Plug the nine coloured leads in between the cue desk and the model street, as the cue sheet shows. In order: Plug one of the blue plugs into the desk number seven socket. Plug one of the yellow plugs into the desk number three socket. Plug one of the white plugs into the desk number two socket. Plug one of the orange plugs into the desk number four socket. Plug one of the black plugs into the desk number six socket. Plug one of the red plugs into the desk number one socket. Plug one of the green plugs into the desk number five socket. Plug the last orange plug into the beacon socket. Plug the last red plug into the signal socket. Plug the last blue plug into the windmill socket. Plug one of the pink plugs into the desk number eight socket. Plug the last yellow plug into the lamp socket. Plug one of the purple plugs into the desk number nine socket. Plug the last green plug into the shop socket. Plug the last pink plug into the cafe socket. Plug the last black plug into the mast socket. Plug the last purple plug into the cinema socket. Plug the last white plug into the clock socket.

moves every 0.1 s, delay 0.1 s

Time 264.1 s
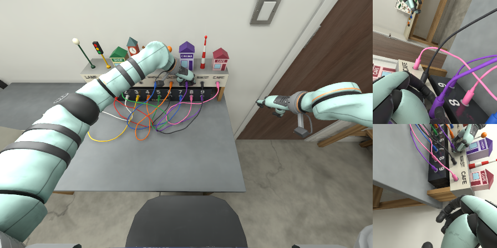C557 R579594325530590530430500571023t513515590i513564591m505537562e629531244 L501596368501593537400500503001t517471590i515452593m505463553e427564303 E500546

L497496497i500499499
L498492496t500503500
L498484494t500506500i500495498m500500501
L496478492t498511501i498488497m500501505
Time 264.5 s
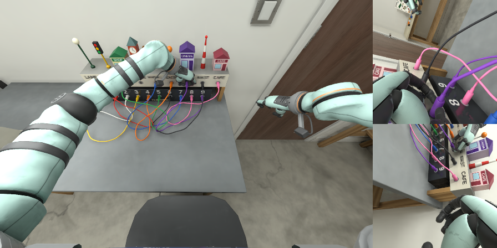C557 R579594325530590530430500571023t513515590i513564591m505537562e629531243 L501595366501593537400500502005t517473590i515448593m505463553e426563302 E500546

L482481492t497510500i498487498m500500505
L465487493500498500500t497507500i498492499m500500505
L451491494500489500500t498503500m500500505
L443492494500480500500
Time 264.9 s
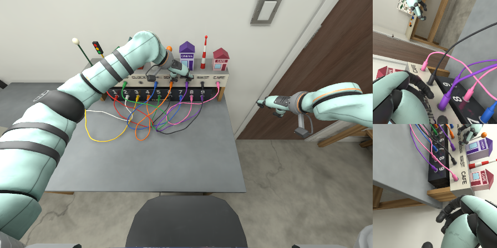C557 R579594325530590530430500571023t513515590i513564591m505537562e629531243 L493588364500593538400500501022t515484590i514437591m505463558e417560301 E500546

L441494493500476500500m500500503
L441496493500476500500
L441497493500477501500m500500501
L441498493500478501500
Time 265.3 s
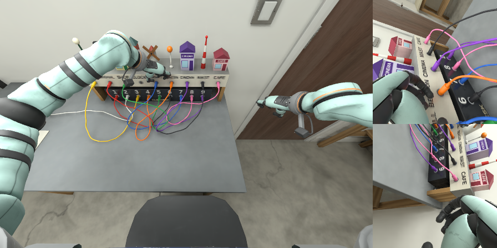C557 R579594325530590530430500571023t513515590i513564591m505537562e630531243 L468585362488592537405500468022t514485590i513436591m505463562e398557292 E500546

L441499493500479500500
L441500493500479500500
L441501493500479501500
L441501493500479501500
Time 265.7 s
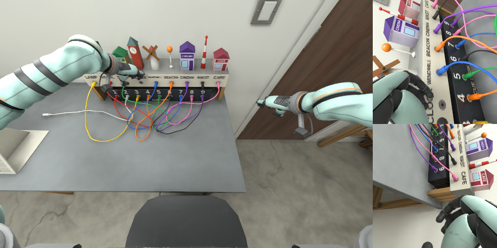C557 R579594325530590530429500571023t513515590i513564591m505537562e630531244 L441585359476592531421501439022t514485590i513436591m505463562e383553279 E500546

L442501493500479501500
L442503493500479501500
L442504493500479501500
L442504493500480501500
